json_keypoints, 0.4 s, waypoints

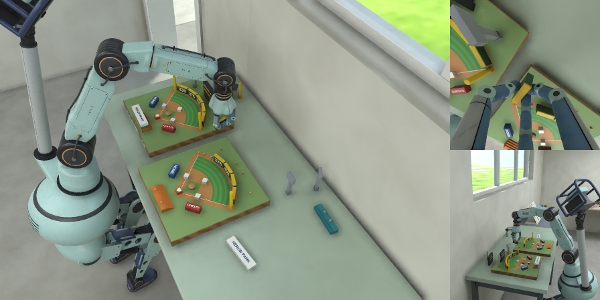R 436 -228 114, 2 11 -99, -12 -99 -11, 8, tips 0 -17 147, 6 6 145, -7 6 144. Base. Camera -220 -1094 1154, 41 53 -74, 78 -62 -1
{"arm": {"points": [434.0, -241.9, 233.1, 437.7, -214.8, 115.4, 434.3, -242.2, 112.3], "thumb": [0.0, -17.0, 146.7], "index": [6.1, 6.5, 144.9], "middle": [-7.3, 6.5, 144.1]}, "base": [0.0, 0.0, 0.000]}

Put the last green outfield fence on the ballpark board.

{"arm": {"points": [374.9, -278.8, 231.7, 381.0, -246.8, 115.8, 366.5, -260.4, 113.0], "thumb": [0.0, -8.4, 143.0], "index": [0.4, 0.8, 140.6], "middle": [-3.0, 2.0, 141.0]}, "base": [0.0, -0.1, 0.000]}
